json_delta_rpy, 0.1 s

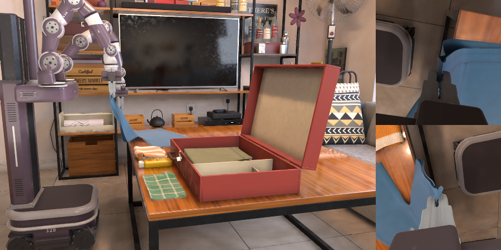R 336 -167 278, 1 0 -100, -100 0 -1, 3. L 382 232 163, -1 0 -100, 100 0 -1, 7. Base. Camera 344 -1824 423, 22 96 -18, 97 -23 0

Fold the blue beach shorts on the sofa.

{"right": {"position": {"x": 9.7, "y": 0.3, "z": 7.0}, "grip": 0.00}, "left": {"position": {"x": 6.8, "y": 0.3, "z": 4.1}, "grip": 0.06}}
